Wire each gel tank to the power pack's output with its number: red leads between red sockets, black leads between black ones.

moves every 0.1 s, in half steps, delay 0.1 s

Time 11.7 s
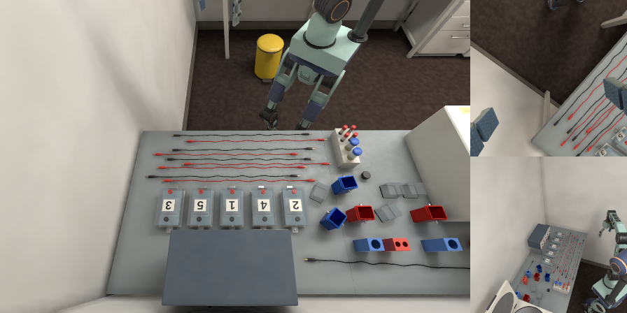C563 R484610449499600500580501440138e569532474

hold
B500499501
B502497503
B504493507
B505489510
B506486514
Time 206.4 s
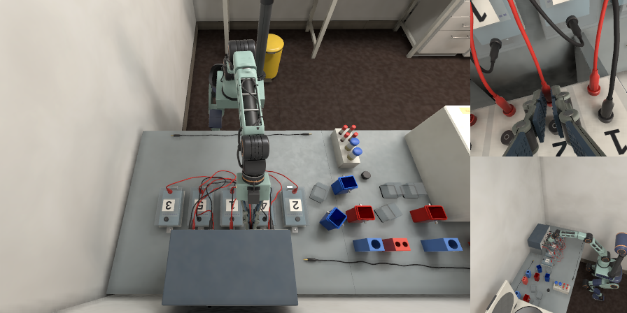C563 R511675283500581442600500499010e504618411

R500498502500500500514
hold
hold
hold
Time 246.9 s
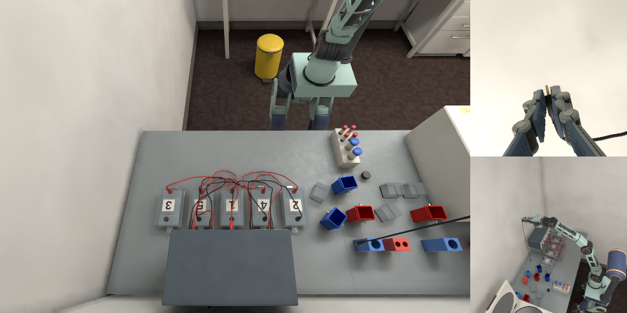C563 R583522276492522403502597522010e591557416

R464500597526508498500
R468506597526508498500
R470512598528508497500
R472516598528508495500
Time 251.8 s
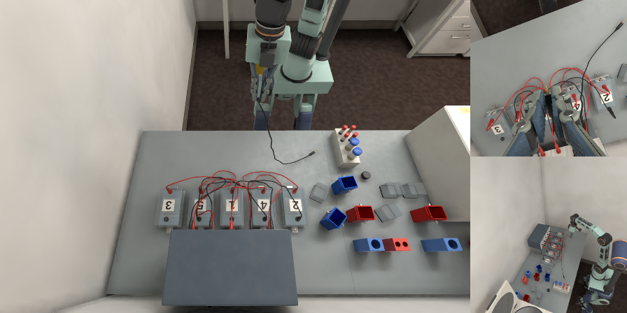C563 R513615366497600494600503493010e558551446

B492462500
B492462500
B492461500
B492460500
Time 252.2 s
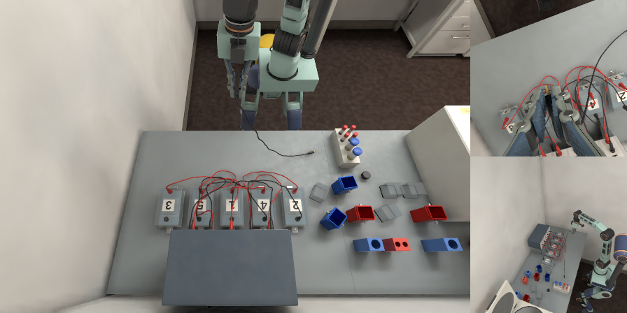C563 R496615370497600494600503493010e542551449

B492461500
B492461500
B492462500
B492462500
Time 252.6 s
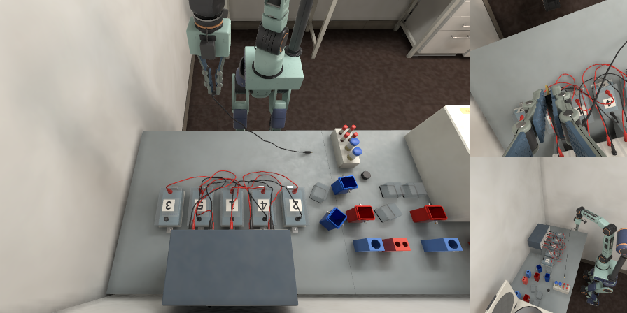C563 R479615373497600494600503493010e525551453

B492464500
B493466500
B493468500
B493469500
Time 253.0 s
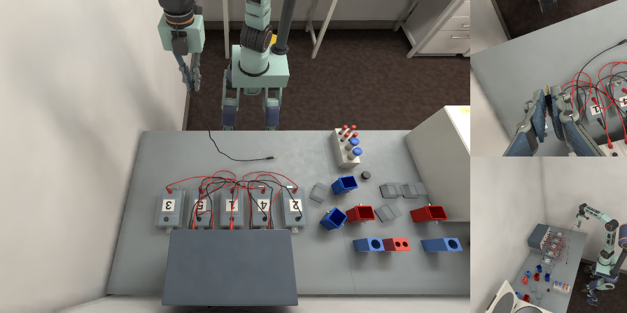C563 R463615377497600494600503493010e509551456

B494471500
B495473500
B495476500
B495479500
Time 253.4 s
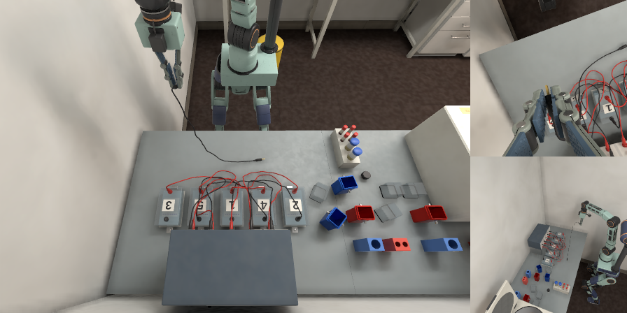C563 R451615379497600494600503493010e498551459

B496482500
B497484500
B498487500
B498491500
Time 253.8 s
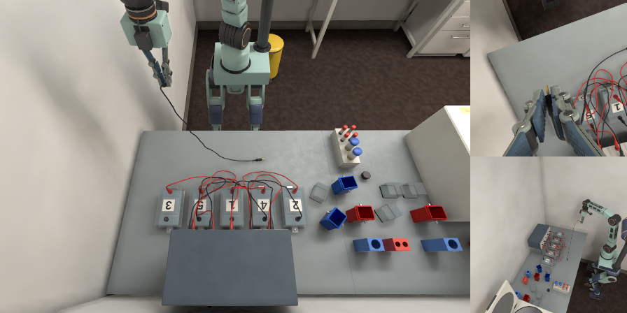C563 R443615381497600494600503493010e490551460

B499495500
hold
hold
hold
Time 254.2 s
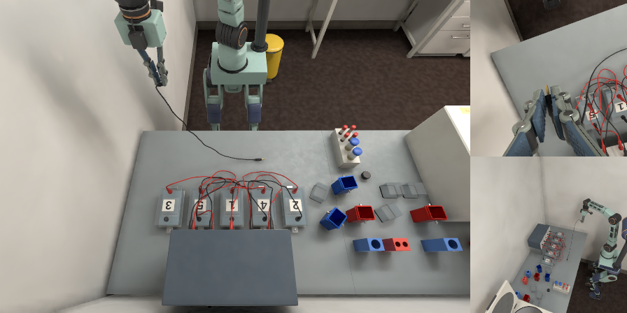C563 R441615381497600494600503493010e489551460

hold
hold
R500502500
R500510500e500510500
R500522500e500522500
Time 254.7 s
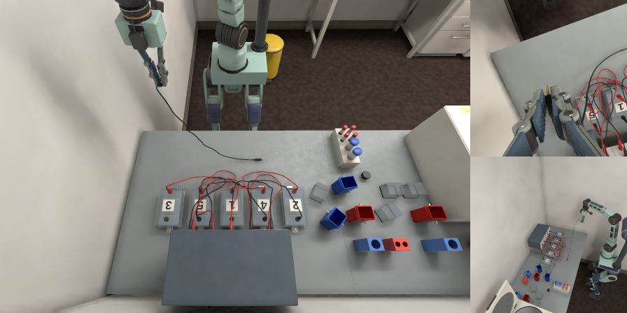C563 R442616381497600494600503493010e489551460

R500532500e500534500
R500540500e500540500
R500550500e500542500
R500550500e500542500
